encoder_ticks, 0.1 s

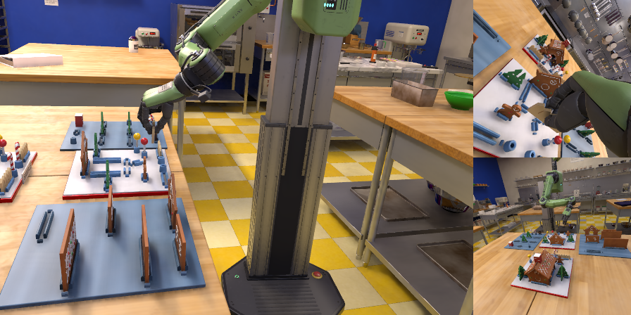R joints -7 46 104 -112 82, 316 -515 146, -30 -14 -94, 4 -99 13, 0, tips 14 40 124, 24 55 126, 6 55 125, -10 43 56. Torso joints 921. Base. Camera 1334 -444 471, -92 14 -36, 12 99 8
1973,2568,3233,774,2980,0,14,40,124,24,55,126,6,55,125,-10,43,56,921,0,0,2048

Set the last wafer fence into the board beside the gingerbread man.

1972,2568,3234,775,2982,0,17,60,116,22,44,121,6,47,121,-10,43,56,921,0,0,2097
